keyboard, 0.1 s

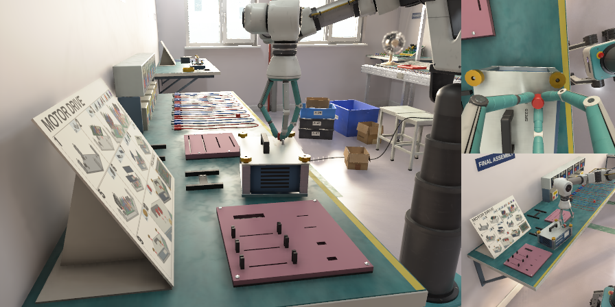R 131 260 924, 0 100 0, 88 0 -48, 13, tips 0 -13 198, 11 5 198, -12 7 198. Base. Camera 361, 0 32 95, 100 1 0

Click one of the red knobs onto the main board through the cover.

> a1 r1 x13 thumb 0 -9 3 index 13 7 6 middle -12 9 5
